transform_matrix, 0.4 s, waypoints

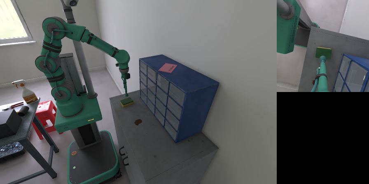R 136 414 92, 1 -1 -100, -39 92 -1, 40. Camera 925 186 670, -76 32 -56, 41 91 -3
matrix: -0.920 -0.393 0.007 0.136 -0.393 0.920 -0.009 0.414 -0.003 -0.011 -1.000 0.092; gripper: 0.040

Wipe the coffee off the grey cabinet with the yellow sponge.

matrix: -0.919 -0.394 0.003 0.130 -0.394 0.919 -0.001 0.412 -0.003 -0.002 -1.000 0.079
